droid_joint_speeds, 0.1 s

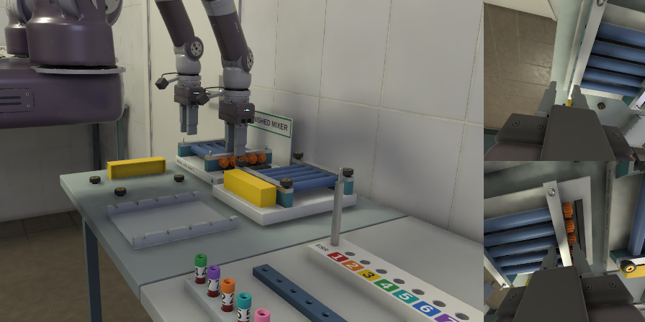R joints -32 67 0 75 0 38 32, 486 78 78, 0 0 -100, 1 -100 0, 32. L joints 11 25 53 74 0 28 -11, 443 268 100, 0 0 -100, 1 -100 0, 32. Torso joints 831. Base. Camera -79 -874 339, 51 82 -25, 86 -52 3

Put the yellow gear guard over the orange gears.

[-0.01, -0.33, 0.03, 0.28, 0.00, 0.04, -0.16, 0.66, -0.06, -0.25, 0.11, 0.25, 0.01, -0.10, 0.05, 0.47, -0.001, 0.000, 0.000, 0.00]
